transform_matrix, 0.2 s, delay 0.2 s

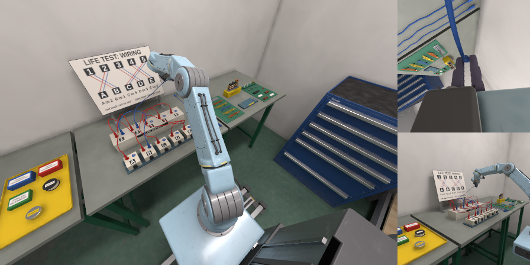R 767 -220 1094, 39 -54 -75, 90 7 42, 10. Base. Camera 4 137 1498, 54 -40 -74, -60 -80 0
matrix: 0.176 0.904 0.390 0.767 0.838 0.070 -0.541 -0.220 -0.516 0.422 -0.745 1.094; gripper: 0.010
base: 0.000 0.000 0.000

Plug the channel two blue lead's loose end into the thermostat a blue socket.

matrix: 0.478 0.728 0.492 0.697 0.864 -0.288 -0.413 -0.137 -0.159 0.623 -0.766 1.117; gripper: 0.000
